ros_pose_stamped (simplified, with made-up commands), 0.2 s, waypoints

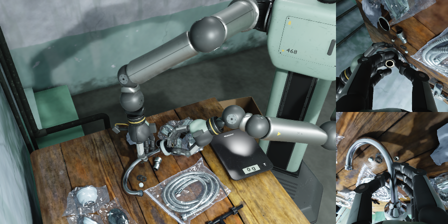R 545 -423 70, 11 22 -97, -94 -30 -18, 11, tips 0 -14 144, 23 9 146, 0 15 146, -23 11 147. L 503 -333 122, 37 -74 -56, 46 68 -57, 22, tips 0 16 144, 23 -5 142, 0 -24 147, -23 -6 143. Camera 1275 13 1111, -65 -31 -70, -42 91 -1
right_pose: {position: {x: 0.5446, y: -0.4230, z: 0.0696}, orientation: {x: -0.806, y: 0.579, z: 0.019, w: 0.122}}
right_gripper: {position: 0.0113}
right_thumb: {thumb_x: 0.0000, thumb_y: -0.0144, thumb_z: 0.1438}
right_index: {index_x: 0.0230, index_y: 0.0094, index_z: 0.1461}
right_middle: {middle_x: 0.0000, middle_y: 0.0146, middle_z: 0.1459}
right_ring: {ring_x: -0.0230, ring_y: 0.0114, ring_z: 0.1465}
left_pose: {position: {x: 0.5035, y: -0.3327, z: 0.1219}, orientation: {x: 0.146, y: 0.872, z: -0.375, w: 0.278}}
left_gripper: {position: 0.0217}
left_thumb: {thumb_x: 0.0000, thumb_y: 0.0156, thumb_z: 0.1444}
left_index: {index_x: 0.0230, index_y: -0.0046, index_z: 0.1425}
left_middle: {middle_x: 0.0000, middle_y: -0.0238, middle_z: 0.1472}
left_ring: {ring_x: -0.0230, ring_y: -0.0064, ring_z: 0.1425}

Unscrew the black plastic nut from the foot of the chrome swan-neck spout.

right_pose: {position: {x: 0.5439, y: -0.4235, z: 0.0694}, orientation: {x: -0.805, y: 0.580, z: 0.024, w: 0.122}}
right_gripper: {position: 0.0000}
right_thumb: {thumb_x: 0.0000, thumb_y: 0.0047, thumb_z: 0.1349}
right_index: {index_x: 0.0230, index_y: 0.0057, index_z: 0.1453}
right_middle: {middle_x: 0.0000, middle_y: -0.0071, middle_z: 0.1350}
right_ring: {ring_x: -0.0230, ring_y: -0.0024, ring_z: 0.1395}
left_pose: {position: {x: 0.5033, y: -0.3320, z: 0.1209}, orientation: {x: -0.049, y: 0.885, z: -0.423, w: 0.191}}
left_gripper: {position: 0.0068}
left_thumb: {thumb_x: 0.0000, thumb_y: -0.0034, thumb_z: 0.1358}
left_index: {index_x: 0.0230, index_y: -0.0032, index_z: 0.1424}
left_middle: {middle_x: 0.0000, middle_y: 0.0033, middle_z: 0.1382}
left_ring: {ring_x: -0.0230, ring_y: -0.0040, ring_z: 0.1415}
